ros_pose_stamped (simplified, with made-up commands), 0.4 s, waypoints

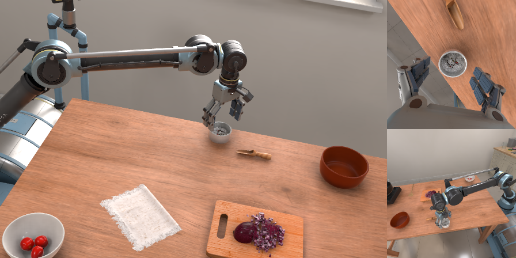R -14 835 70, 0 0 -100, 73 -68 0, 104. Camera 1342 879 1101, -78 -8 -63, -18 98 10
pose: {position: {x: -0.0140, y: 0.8350, z: 0.0696}, orientation: {x: -0.917, y: -0.398, z: 0.000, w: 0.002}}
gripper: {position: 0.1042}

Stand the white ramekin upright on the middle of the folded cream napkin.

pose: {position: {x: -0.0120, y: 0.8293, z: 0.0263}, orientation: {x: -0.917, y: -0.398, z: 0.001, w: 0.002}}
